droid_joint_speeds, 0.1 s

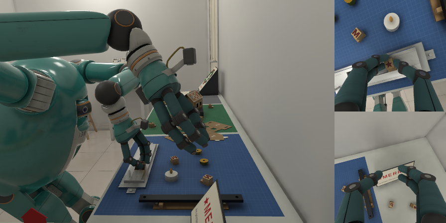R joints 94 120 -62 110 -100 70 -43, 497 -564 227, 49 -37 -79, -45 -88 13, 33, tips 0 -26 145, 12 25 147, -12 25 147. L joints 122 -6 -77 72 -109 90 -18, 376 -264 40, 32 -3 -95, -51 -85 -15, 11, tips 0 14 145, 12 -11 145, -12 -17 147. Torso joints 384. Base. Camera 424 -937 379, 6 96 -26, 99 -8 -6

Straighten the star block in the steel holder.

[0.00, 0.00, 0.00, -0.01, 0.00, 0.00, 0.00, 0.73, 0.000, 0.000, 0.000, 0.000, 0.000, 0.000, 0.000, 0.000, 0.000, 0.05, -0.04, -0.14, 0.17, -0.20, 0.01, 0.25, 1.00, 0.000, 0.010, 0.006, 0.000, -0.014, 0.008, 0.000, 0.000, 0.000, 0.000, 0.000, 0.000, 0.00]
